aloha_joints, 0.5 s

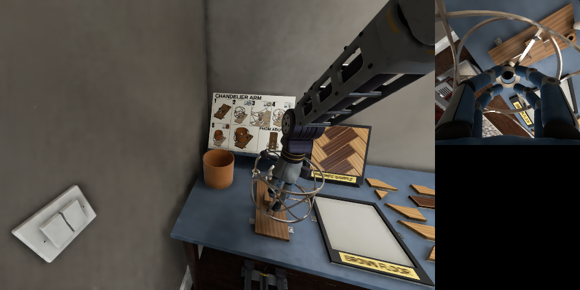R joints -13 14 123 1 42 39, 696 96 176, 0 1 -100, 89 -45 0, 20, tips 20 -15 146, 18 21 146, -18 18 147, -18 -17 147. Torso joints 416. Base. Camera 296 211 590, 83 20 -53, 23 -97 0
[-0.220, 0.248, 2.152, 0.015, 0.738, 0.674, 0.15, 0.020, -0.015, 0.146, 0.018, 0.021, 0.146, -0.018, 0.018, 0.147, -0.018, -0.017, 0.147, 0.416, 0.000, 0.000, 0.000]

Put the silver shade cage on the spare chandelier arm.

[-0.216, 0.256, 2.160, 0.003, 0.719, 0.708, 0.04, 0.019, -0.006, 0.143, 0.018, 0.008, 0.142, -0.018, 0.003, 0.141, -0.018, -0.003, 0.141, 0.416, 0.000, 0.000, 0.000]
